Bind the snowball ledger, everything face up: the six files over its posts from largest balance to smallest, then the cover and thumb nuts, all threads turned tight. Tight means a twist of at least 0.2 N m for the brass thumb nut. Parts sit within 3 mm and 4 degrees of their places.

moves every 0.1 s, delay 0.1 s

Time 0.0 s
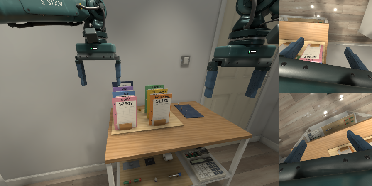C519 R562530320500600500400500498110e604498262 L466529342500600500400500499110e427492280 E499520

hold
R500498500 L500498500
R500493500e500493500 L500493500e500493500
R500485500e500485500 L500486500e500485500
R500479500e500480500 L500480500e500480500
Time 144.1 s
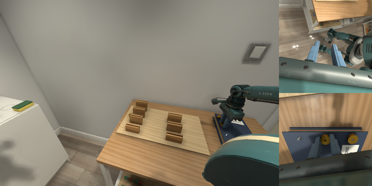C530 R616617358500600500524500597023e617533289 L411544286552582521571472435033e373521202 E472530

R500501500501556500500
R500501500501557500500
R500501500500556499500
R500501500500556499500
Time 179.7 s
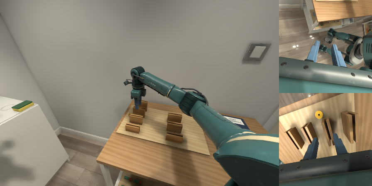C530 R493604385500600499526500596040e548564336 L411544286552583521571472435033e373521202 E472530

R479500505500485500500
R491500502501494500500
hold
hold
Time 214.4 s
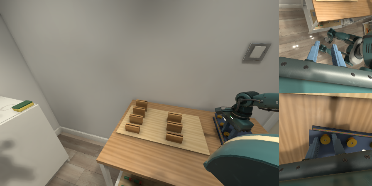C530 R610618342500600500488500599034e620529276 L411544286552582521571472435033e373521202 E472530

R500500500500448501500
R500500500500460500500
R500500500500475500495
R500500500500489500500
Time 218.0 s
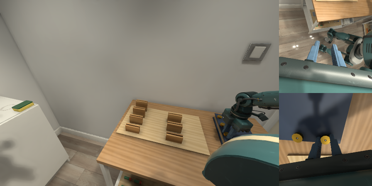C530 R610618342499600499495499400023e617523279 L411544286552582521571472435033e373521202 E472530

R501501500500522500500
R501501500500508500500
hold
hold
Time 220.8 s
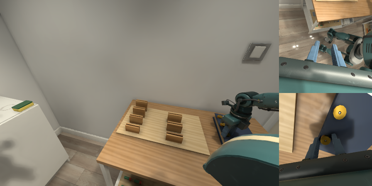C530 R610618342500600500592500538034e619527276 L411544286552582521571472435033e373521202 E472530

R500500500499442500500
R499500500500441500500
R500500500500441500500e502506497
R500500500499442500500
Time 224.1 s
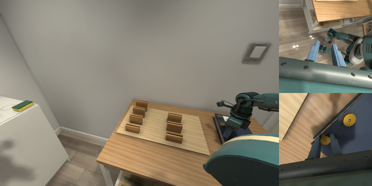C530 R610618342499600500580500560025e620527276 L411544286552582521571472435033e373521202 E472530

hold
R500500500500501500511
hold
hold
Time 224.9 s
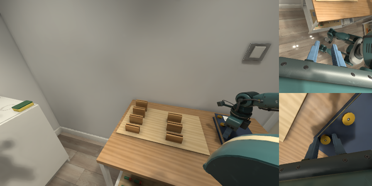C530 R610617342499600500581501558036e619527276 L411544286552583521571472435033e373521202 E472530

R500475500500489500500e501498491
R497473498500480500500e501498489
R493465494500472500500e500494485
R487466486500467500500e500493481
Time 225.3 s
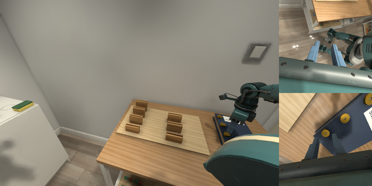C530 R610605342500600500570500571036e620525271 L411544286552583521571472435033e373521202 E472530

R479477477499465500500
R476488474499469500500
R480495478500477500500
R487499486500486501500
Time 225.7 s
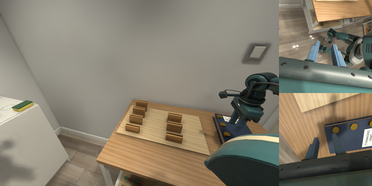C530 R602594333500600500527500596036e619521262 L411544286552583521571472435033e373521202 E472530

R494501495499494501500
hold
hold
hold
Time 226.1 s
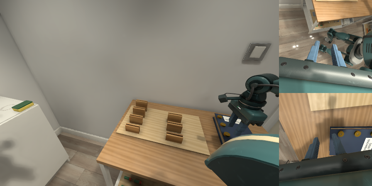C530 R598594329500600500514500599036e619521259 L411544286552583521571472435033e373521202 E472530

hold
hold
hold
hold
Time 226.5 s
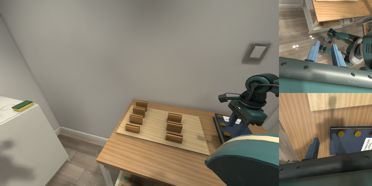C530 R598594329500600500514501599036e619521259 L411544286552583521571472435033e373521202 E472530

hold
hold
hold
hold
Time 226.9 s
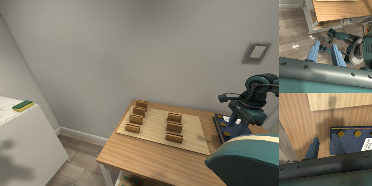C530 R598594329500600500514501599036e619521260 L411544286552582521571472435033e373521202 E472530

done
